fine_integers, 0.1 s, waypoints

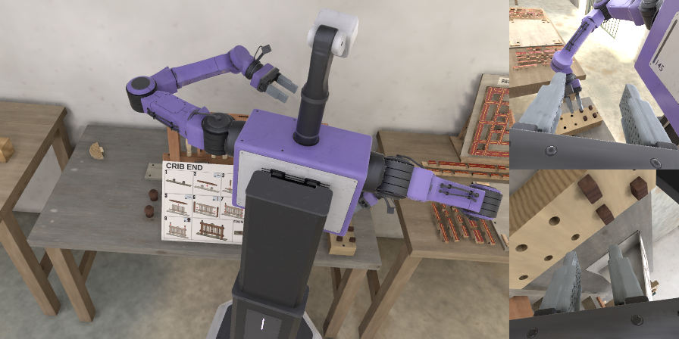R 296 -183 115, -31 60 -74, -92 0 39, 32. L 355 109 524, -24 -94 -24, -97 25 1, 60. Base. Camera -789 -69 1276, 70 16 -69, 29 -95 7
29558,-18291,11488,-18243,20901,10469,3173,35482,10920,52359,11820,-15111,9121,5973,0,0,0

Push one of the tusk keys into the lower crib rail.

26162,-20441,10206,-20776,16097,7677,3172,35472,10923,52356,11795,-15041,9191,5973,6,0,3
